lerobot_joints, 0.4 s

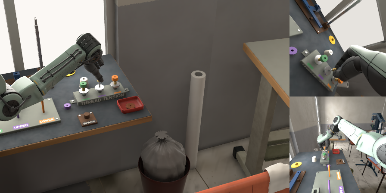R joints 41 13 95 29 -77 -79, 577 -304 874, 21 -34 -92, 85 53 0, 0, tips 19 42 149, 22 68 151, 8 53 80, -14 50 71. Torso joints 692. Camera -969 -651 1916, 81 9 -58, 12 -99 1
{"j1.pos": 40.8, "j2.pos": 13.4, "j3.pos": 95.1, "j4.pos": 29.2, "j5.pos": -76.9, "j6.pos": -79.2, "grip.pos": 0, "thumb_x.pos": 19.3, "thumb_y.pos": 42.0, "thumb_z.pos": 148.9, "index_x.pos": 21.6, "index_y.pos": 67.8, "index_z.pos": 150.9, "middle_x.pos": 8.0, "middle_y.pos": 53.2, "middle_z.pos": 80.3, "ring_x.pos": -13.5, "ring_y.pos": 50.1, "ring_z.pos": 71.2, "t1.pos": 692.3}

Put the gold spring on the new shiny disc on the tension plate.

{"j1.pos": 41.0, "j2.pos": 13.4, "j3.pos": 94.6, "j4.pos": 29.5, "j5.pos": -76.4, "j6.pos": -79.7, "grip.pos": 0, "thumb_x.pos": 20.1, "thumb_y.pos": 48.5, "thumb_z.pos": 147.3, "index_x.pos": 22.5, "index_y.pos": 61.1, "index_z.pos": 148.9, "middle_x.pos": 8.0, "middle_y.pos": 52.7, "middle_z.pos": 80.9, "ring_x.pos": -13.5, "ring_y.pos": 50.1, "ring_z.pos": 71.1, "t1.pos": 692.3}
